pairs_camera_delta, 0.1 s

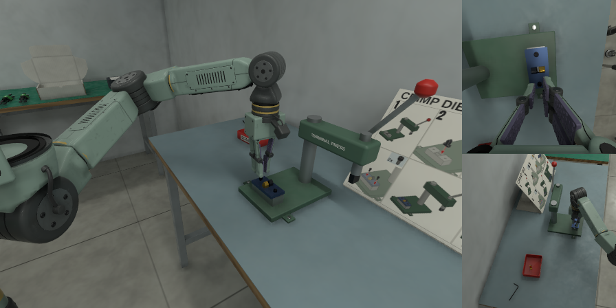R 82 34 632, 1 89 46, -91 20 -37, 14. Base. Camera 416, -1 -88 -47

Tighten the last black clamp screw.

position x=+0 y=+1 z=+0 rotation rx=+0.0 ry=-0.2 rz=+0.0 | base forward=+0 left=+0 turn_left=+0.0
